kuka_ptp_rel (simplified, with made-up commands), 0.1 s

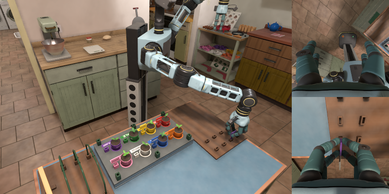R joints 86 36 -98 38 -84 82 38, 612 -390 72, -1 0 -100, -81 59 0, 1, tips 19 -7 132, 19 11 132, -19 9 131, -19 -9 131. L joints 158 30 -127 81 -37 106 -51, 415 186 464, 0 0 -100, 0 -100 0, 112, tips 19 66 131, 19 -66 131, -19 -66 131, -19 66 131. Torso joints 688. Base. Camera 422 -1180 753, -30 77 -57, 93 37 1

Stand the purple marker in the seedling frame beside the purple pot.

R: PTP_REL {A1 0.01, A2 0.06, A3 -0.01, A4 0.10, A5 0.00, A6 -0.01, A7 0.04}
R: GRIP(0.0)
R: SET_thumb({thumb_x 0.0, thumb_y 2.3, thumb_z 0.3})
R: SET_index({index_x 0.0, index_y -3.0, index_z 0.6})
R: SET_middle({middle_x 0.0, middle_y 4.2, middle_z 0.1})
R: SET_ring({ring_x 0.0, ring_y -4.2, ring_z 0.1})
